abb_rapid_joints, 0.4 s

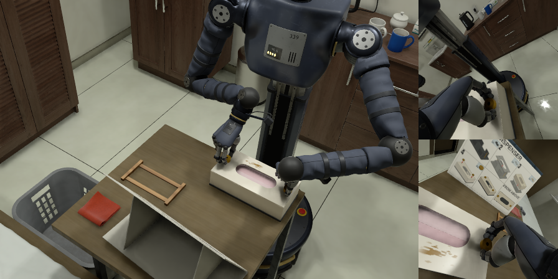R joints 2 19 -57 130 -24 -103 67, 331 -72 876, 0 0 -100, 96 -27 0, 24, tips 14 26 124, 23 64 125, 6 65 125, -10 43 56, -22 42 51. L joints 48 38 -71 98 91 -100 -111, 357 162 875, 0 0 -100, 98 20 0, 24, tips 14 -27 124, 24 -65 126, 7 -67 126, -10 -43 56, -22 -42 51. Torso joints 778. Base. Camera 1347 292 1974, -67 -29 -69, -44 90 5
T_ROB_R: MoveAbsJ [2.2,19.4,-57.0,129.9,-23.9,-102.7,67.2], vmax, fine, tool0;
T_ROB_R: g_MoveTo 24.2;
T_ROB_R: Set_thumb [13.8,25.7,124.3];
T_ROB_R: Set_index [23.1,64.4,124.7];
T_ROB_R: Set_middle [6.0,65.4,125.5];
T_ROB_R: Set_ring [-10.2,43.1,56.1];
T_ROB_R: Set_little [-22.0,41.8,51.2];
T_ROB_L: MoveAbsJ [47.9,37.9,-70.7,98.2,91.5,-100.4,-110.5], vmax, fine, tool0;
T_ROB_L: g_MoveTo 23.9;
T_ROB_L: Set_thumb [14.4,-27.0,124.3];
T_ROB_L: Set_index [24.4,-64.5,125.6];
T_ROB_L: Set_middle [6.7,-67.2,126.1];
T_ROB_L: Set_ring [-10.0,-43.1,55.8];
T_ROB_L: Set_little [-21.8,-42.2,50.8];
Set_torso [777.9];
Set_base [0.0,0.0,0.0];

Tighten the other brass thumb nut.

T_ROB_R: MoveAbsJ [13.6,41.5,-59.6,133.6,11.4,-70.4,35.9], vmax, fine, tool0;
T_ROB_R: g_MoveTo 29.4;
T_ROB_R: Set_thumb [13.8,22.7,124.3];
T_ROB_R: Set_index [23.1,67.4,124.7];
T_ROB_R: Set_middle [6.0,68.4,125.5];
T_ROB_R: Set_ring [-10.7,42.7,55.6];
T_ROB_R: Set_little [-21.4,41.2,51.8];
T_ROB_L: MoveAbsJ [35.4,51.1,-59.4,108.4,90.9,-73.0,-74.1], vmax, fine, tool0;
T_ROB_L: g_MoveTo 30.3;
T_ROB_L: Set_thumb [14.4,-24.0,124.3];
T_ROB_L: Set_index [24.4,-68.5,125.6];
T_ROB_L: Set_middle [6.7,-70.2,126.1];
T_ROB_L: Set_ring [-10.2,-43.3,55.6];
T_ROB_L: Set_little [-21.2,-41.3,51.5];
